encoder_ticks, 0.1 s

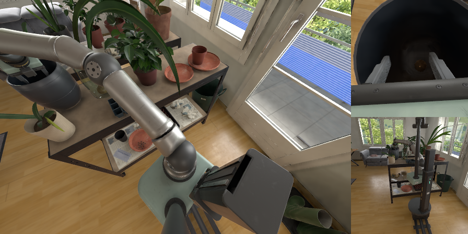R joints 4 52 52 47 -50 65 -142, 784 199 1088, 50 10 -86, -3 -99 -13, 72. Torso joints 465. Base. Camera -21 98 1462, 35 -40 -85, -75 -67 0
2093,2642,2643,2588,1478,2783,427,72,465,0,0,2048

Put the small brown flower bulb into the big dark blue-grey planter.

2107,2564,2622,2675,1459,2736,509,72,465,0,0,2048
